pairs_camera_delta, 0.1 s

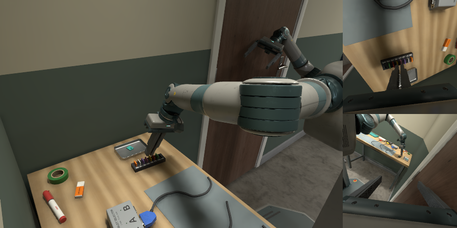R 471 -296 1209, -68 67 -31, -73 -56 40, 128. L -82 142 822, -40 77 49, -80 -4 -60, 6. Camera 1409, 4 -89 -46

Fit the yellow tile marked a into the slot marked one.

R: rotation rx=+0.0 ry=+0.0 rz=+0.1 | L: position x=+1 y=+5 z=+3 grip=+2
